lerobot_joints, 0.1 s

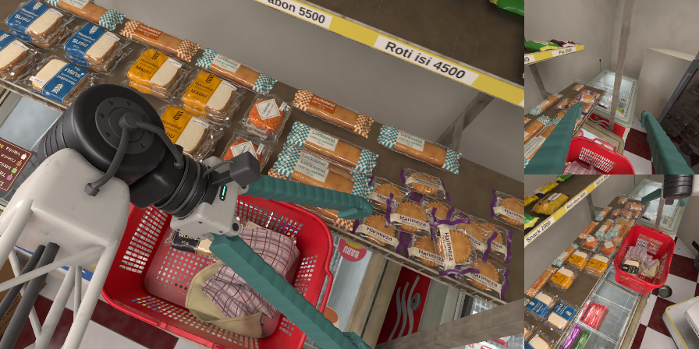R joints -59 -2 99 -54 85 -85, 624 303 1257, 70 -40 -59, -50 -87 0, 190. Torso joints 191. Camera 360 232 1836, 29 41 -86, 92 -37 13
{"j1.pos": -59.2, "j2.pos": -1.5, "j3.pos": 98.9, "j4.pos": -53.9, "j5.pos": 84.8, "j6.pos": -84.6, "grip.pos": 100, "t1.pos": 191.0}

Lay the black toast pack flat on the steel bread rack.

{"j1.pos": -59.2, "j2.pos": -1.5, "j3.pos": 98.9, "j4.pos": -53.9, "j5.pos": 84.8, "j6.pos": -84.6, "grip.pos": 97, "t1.pos": 191.0}
